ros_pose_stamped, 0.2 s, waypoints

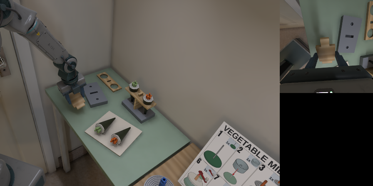R 533 -52 82, 17 -5 -98, 80 -57 17, 57. Base. Camera -149 -454 820, 75 12 -66, 27 -95 13
pose: {position: {x: 0.5334, y: -0.0524, z: 0.0822}, orientation: {x: 0.885, y: 0.457, z: 0.066, w: 0.063}}
gripper: {position: 0.0570}
base: {forward: 0.0000, left: 0.0000, turn_left: 0.000}

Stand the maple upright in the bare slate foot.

pose: {position: {x: 0.5597, y: -0.0453, z: 0.0986}, orientation: {x: 0.881, y: 0.440, z: 0.169, w: 0.029}}
gripper: {position: 0.0480}
